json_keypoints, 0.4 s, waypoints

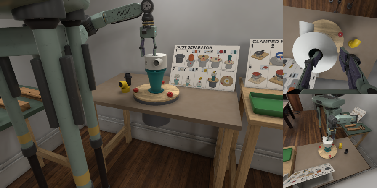R 461 -449 263, 0 1 -100, 43 90 1, 57. Base. Camera -527 -283 437, 91 -10 -40, -13 -99 -5
{"arm": {"points": [461.2, -450.2, 382.7, 444.5, -483.9, 262.5, 477.5, -414.5, 262.9]}, "base": [0.0, 0.0, 0.000]}

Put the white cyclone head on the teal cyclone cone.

{"arm": {"points": [446.8, -477.3, 407.7, 427.4, -518.2, 287.7, 466.8, -437.0, 287.6]}, "base": [0.3, 0.0, 0.000]}
